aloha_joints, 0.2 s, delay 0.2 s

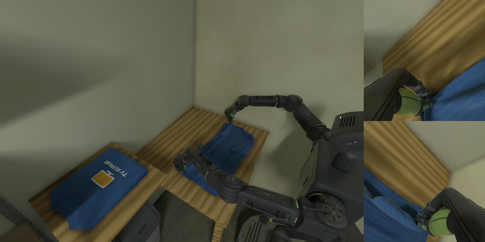R joints 106 51 -105 83 75 -71 38, 586 -351 945, -15 -14 -98, 98 -12 -14, 0, tips 13 41 125, 22 50 126, 4 53 127, -12 47 122, -28 49 109. L joints 90 14 -110 45 87 -47 33, 700 126 826, -8 0 -100, -99 9 8, 0, tips 17 -38 126, 23 -51 126, 7 -49 127, -13 -47 122, -28 -49 109. Torso joints 342. Base. Camera 282 708 1745, 46 -65 -60, -83 -56 -2
[1.574, 0.243, -1.912, 0.792, 1.517, -0.825, 0.584, 0.00, 0.017, -0.038, 0.126, 0.023, -0.051, 0.126, 0.007, -0.049, 0.127, -0.013, -0.047, 0.122, -0.028, -0.049, 0.109, 1.851, 0.899, -1.824, 1.450, 1.313, -1.240, 0.663, 0.00, 0.013, 0.041, 0.125, 0.022, 0.050, 0.126, 0.004, 0.053, 0.127, -0.012, 0.047, 0.122, -0.028, 0.049, 0.109, 0.342, 0.000, 0.000, 0.000]

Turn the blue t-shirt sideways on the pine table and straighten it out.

[1.567, 0.235, -1.907, 0.770, 1.523, -0.824, 0.567, 0.00, 0.019, -0.072, 0.109, 0.019, -0.032, 0.118, 0.005, -0.038, 0.120, -0.013, -0.047, 0.122, -0.028, -0.049, 0.109, 1.841, 0.947, -1.885, 1.572, 1.290, -1.265, 0.738, 0.00, 0.019, 0.073, 0.109, 0.019, 0.033, 0.117, 0.005, 0.042, 0.121, -0.012, 0.047, 0.122, -0.028, 0.049, 0.109, 0.342, 0.000, 0.000, 0.000]
